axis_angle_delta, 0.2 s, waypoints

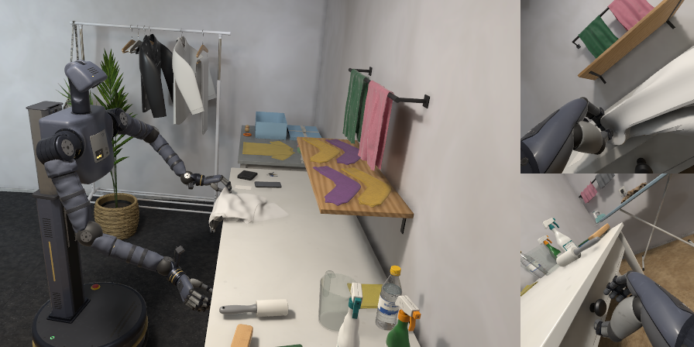R 688 -326 38, 93 15 -34, 16 -99 0, 47, tips 15 16 124, 21 78 125, 4 78 125, -13 79 122, -28 80 110. L 567 433 132, 71 12 -70, -69 -11 -72, 0, tips 16 -47 121, 21 -61 127, 5 -57 125, -13 -50 122, -28 -53 109. Base. Camera 1025 -1652 1042, -13 93 -35, 99 16 6

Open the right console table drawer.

right position: 1.2 0.2 -0.3; rotation: -0.28 0.91 0.31 0.2; gripper: 4.7; thumb: 0.0 0.0 0.0; index: 0.0 0.1 0.0; middle: 0.0 0.0 0.0; ring: 0.0 0.0 0.0; little: 0.0 -0.1 0.0
left position: 0.0 0.0 0.0; rotation: 0.95 -0.16 -0.26 0.1; thumb: 0.6 -3.2 -2.1; index: -0.2 3.0 -1.4; middle: 0.0 1.3 -0.6; ring: 0.0 0.0 0.0; little: 0.0 0.0 0.0
base: 0.0 0.0 0.0
